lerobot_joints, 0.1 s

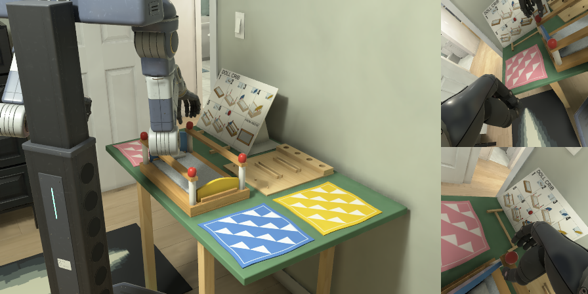R joints -8 5 -14 107 -14 -74 22, 467 -98 185, 7 0 -100, 100 -2 7, 52, tips 15 14 124, 21 80 125, 4 81 125, -13 81 121, -27 83 109. L joints 15 -42 11 140 33 -72 -45, 247 206 200, 0 0 -100, -94 34 0, 0, tips 13 -41 123, 22 -48 125, 3 -50 125, -13 -51 121, -28 -53 109. Torso joints 672. Base. Camera -1047 -840 783, 86 33 -40, 36 -93 0
{"right_j1.pos": -7.8, "right_j2.pos": 5.2, "right_j3.pos": -13.8, "right_j4.pos": 107.3, "right_j5.pos": -13.9, "right_j6.pos": -74.1, "right_j7.pos": 22.3, "right_grip.pos": 54, "right_thumb_x.pos": 15.1, "right_thumb_y.pos": 13.8, "right_thumb_z.pos": 124.2, "right_index_x.pos": 21.1, "right_index_y.pos": 80.5, "right_index_z.pos": 125.3, "right_middle_x.pos": 3.8, "right_middle_y.pos": 80.5, "right_middle_z.pos": 125.1, "right_ring_x.pos": -12.7, "right_ring_y.pos": 80.5, "right_ring_z.pos": 121.4, "right_little_x.pos": -27.3, "right_little_y.pos": 82.7, "right_little_z.pos": 109.2, "left_j1.pos": 15.5, "left_j2.pos": -42.1, "left_j3.pos": 11.1, "left_j4.pos": 140.3, "left_j5.pos": 33.1, "left_j6.pos": -71.6, "left_j7.pos": -44.9, "left_grip.pos": 0, "left_thumb_x.pos": 12.7, "left_thumb_y.pos": -41.4, "left_thumb_z.pos": 122.5, "left_index_x.pos": 22.2, "left_index_y.pos": -48.3, "left_index_z.pos": 125.0, "left_middle_x.pos": 3.4, "left_middle_y.pos": -49.9, "left_middle_z.pos": 125.3, "left_ring_x.pos": -12.8, "left_ring_y.pos": -50.8, "left_ring_z.pos": 121.5, "left_little_x.pos": -27.8, "left_little_y.pos": -52.9, "left_little_z.pos": 108.9, "t1.pos": 671.6, "forward.pos": 0.0, "left.pos": 0.0, "turn_left.pos": 0.0}

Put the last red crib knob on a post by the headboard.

{"right_j1.pos": -8.0, "right_j2.pos": 4.9, "right_j3.pos": -13.9, "right_j4.pos": 107.6, "right_j5.pos": -14.8, "right_j6.pos": -74.6, "right_j7.pos": 23.5, "right_grip.pos": 54, "right_thumb_x.pos": 14.6, "right_thumb_y.pos": 14.4, "right_thumb_z.pos": 124.2, "right_index_x.pos": 21.0, "right_index_y.pos": 81.0, "right_index_z.pos": 125.4, "right_middle_x.pos": 4.0, "right_middle_y.pos": 80.8, "right_middle_z.pos": 125.2, "right_ring_x.pos": -12.6, "right_ring_y.pos": 80.4, "right_ring_z.pos": 121.4, "right_little_x.pos": -27.3, "right_little_y.pos": 82.6, "right_little_z.pos": 109.2, "left_j1.pos": 15.5, "left_j2.pos": -42.1, "left_j3.pos": 11.1, "left_j4.pos": 140.3, "left_j5.pos": 33.1, "left_j6.pos": -71.6, "left_j7.pos": -44.9, "left_grip.pos": 0, "left_thumb_x.pos": 12.6, "left_thumb_y.pos": -43.7, "left_thumb_z.pos": 121.7, "left_index_x.pos": 22.1, "left_index_y.pos": -51.5, "left_index_z.pos": 125.0, "left_middle_x.pos": 3.5, "left_middle_y.pos": -49.2, "left_middle_z.pos": 125.0, "left_ring_x.pos": -12.8, "left_ring_y.pos": -51.3, "left_ring_z.pos": 121.5, "left_little_x.pos": -27.7, "left_little_y.pos": -52.8, "left_little_z.pos": 108.9, "t1.pos": 671.6, "forward.pos": 0.1, "left.pos": 0.0, "turn_left.pos": 0.0}
